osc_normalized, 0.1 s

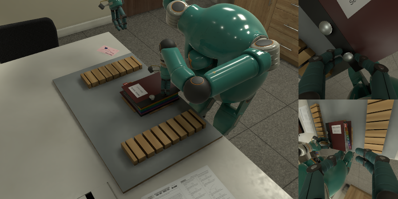R 280 -411 295, 5 50 -87, -11 -86 -50, 35, tips 0 -27 145, 12 25 146, -12 26 146. L 280 -85 97, 0 -1 -100, -71 -71 1, 28, tips 0 23 145, 12 -22 147, -12 -22 146. Base. Camera 983 644 947, -47 -57 -67, -77 64 0

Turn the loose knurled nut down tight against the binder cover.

[0.000, 0.000, 0.000, 0.000, 0.000, 0.000, 0.43, 0.000, 0.000, 0.000, 0.000, 0.000, 0.000, 0.000, 0.000, 0.000, 0.003, 0.001, -0.001, 0.004, 0.006, 0.327, 0.55, 0.000, 0.000, 0.000, 0.000, 0.000, 0.000, 0.000, 0.000, 0.000, 0.000, 0.000, 0.000]
